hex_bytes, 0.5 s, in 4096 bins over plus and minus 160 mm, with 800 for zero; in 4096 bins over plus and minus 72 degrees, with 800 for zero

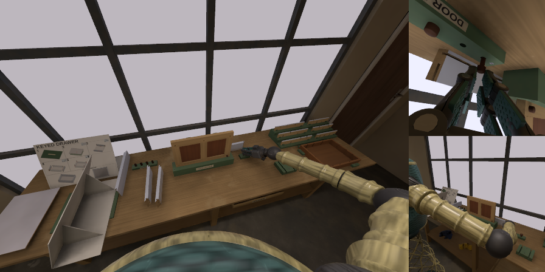R 311 783 722, -58 56 59, -71 0 -70, 13. Base. Head -5 41. Camera 1673, 0 66 76, 100 0 0

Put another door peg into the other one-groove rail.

4F98524C87D482A745FF7800800800800800
